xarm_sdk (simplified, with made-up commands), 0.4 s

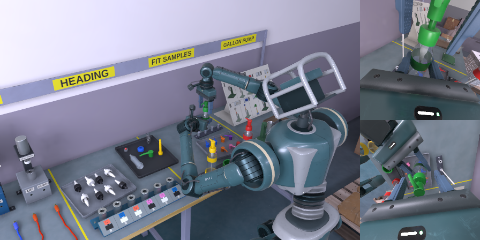R 577 2 248, -1 1 -100, 100 -7 -1, 71. L 578 -6 183, 33 -91 -24, -94 -34 0, 42. Base. Camera -538 955 1052, 70 -50 -51, -58 -82 0
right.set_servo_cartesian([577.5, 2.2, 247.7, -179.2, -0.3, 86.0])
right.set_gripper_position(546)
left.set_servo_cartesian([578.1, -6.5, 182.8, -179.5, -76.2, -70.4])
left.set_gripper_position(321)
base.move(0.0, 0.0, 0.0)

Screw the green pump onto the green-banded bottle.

right.set_servo_cartesian([577.5, 2.2, 247.5, -179.7, -0.6, 118.6])
right.set_gripper_position(376)
left.set_servo_cartesian([578.1, -6.5, 182.5, -179.6, -76.2, -70.3])
left.set_gripper_position(254)
base.move(0.0, 0.1, 0.0)
